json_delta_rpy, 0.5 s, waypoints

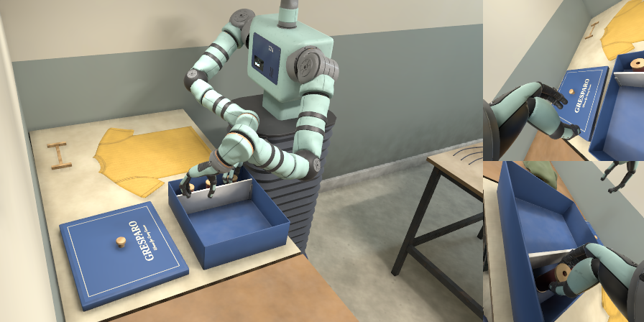R 271 188 75, -1 1 -100, 84 54 0, 30, tips 12 19 104, 18 60 105, 3 61 105. L 489 399 231, 0 0 -100, -87 50 0, 43, tips 12 -11 104, 18 -67 105, 3 -68 105. Base. Camera 846 1207 923, -43 -72 -55, -88 46 8

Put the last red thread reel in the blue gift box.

{"right": {"position": {"x": 0.6, "y": -1.0, "z": -0.5}, "grip": 0.42, "thumb": {"thumb_x": 0.0, "thumb_y": -1.9, "thumb_z": 0.2}, "index": {"index_x": -0.5, "index_y": 2.3, "index_z": 0.1}, "middle": {"middle_x": 0.5, "middle_y": 2.2, "middle_z": 0.2}}, "left": {"position": {"x": 0.1, "y": 0.0, "z": 0.0}, "thumb": {"thumb_x": 0.1, "thumb_y": 0.2, "thumb_z": 0.0}, "index": {"index_x": -0.1, "index_y": 0.6, "index_z": 0.0}, "middle": {"middle_x": 0.0, "middle_y": -0.1, "middle_z": 0.0}}, "base": {"forward": 0.1, "left": 0.2, "turn_left": 0.0}}
